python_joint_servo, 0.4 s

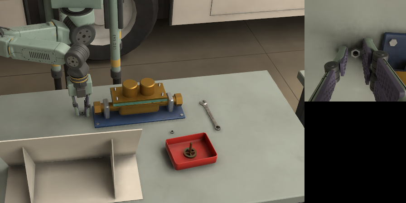R joints 62 99 -76 133 -73 94 -120, 563 36 19, 0 0 -100, -23 97 0, 22. Torso joints 603. Base. Camera 1814 242 1130, -76 3 -65, 2 100 3
arm.servo_j([1.075, 1.734, -1.318, 2.314, -1.282, 1.646, -2.098])
arm.gripper.move(0.022)
torso.move(0.603)
base.move(0.000, 0.000, 0.000)

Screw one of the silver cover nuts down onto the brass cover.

arm.servo_j([1.075, 1.733, -1.318, 2.313, -1.279, 1.646, -2.100])
arm.gripper.move(0.007)
